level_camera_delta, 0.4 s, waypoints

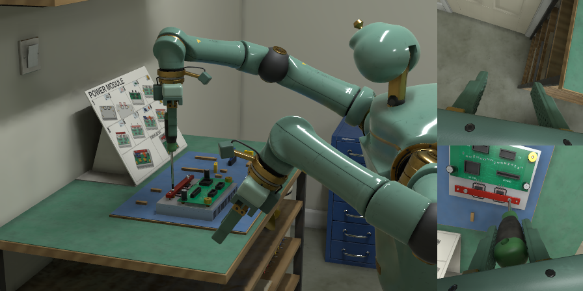R -113 482 1758, 0 100 -1, 12 -1 -99, 33. L 14 520 1220, -54 83 13, 24 1 97, 60. Camera 702, 0 29 96, 100 -1 0

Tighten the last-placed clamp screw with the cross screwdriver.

R500490499500444501487 L501500500500500500500
